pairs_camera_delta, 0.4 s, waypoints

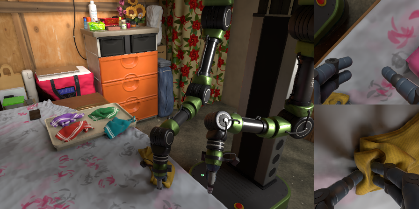R 20 340 947, 7 74 67, 18 -66 73, 12, tips 0 -14 145, 12 15 147, -12 16 147. L 198 293 804, 0 91 41, -27 40 -87, 45, tips 0 32 146, 12 -30 146, -12 -30 147. Base. Camera 1192, 0 -91 -41

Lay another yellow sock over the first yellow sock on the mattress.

R: position x=+1 y=-2 z=+4 rotation rx=+5.5 ry=+0.4 rz=-0.8 grip=-12 thumb thumb_x=+0 thumb_y=+8 thumb_z=+0 index index_x=+0 index_y=-9 index_z=+0 middle middle_x=+0 middle_y=-8 middle_z=-1 | L: position x=+0 y=+0 z=+0 grip=+1 thumb thumb_x=+0 thumb_y=+0 thumb_z=+0 index index_x=+0 index_y=+0 index_z=+0 middle middle_x=+0 middle_y=-1 middle_z=-1 | base forward=+0 left=+0 turn_left=+0.0
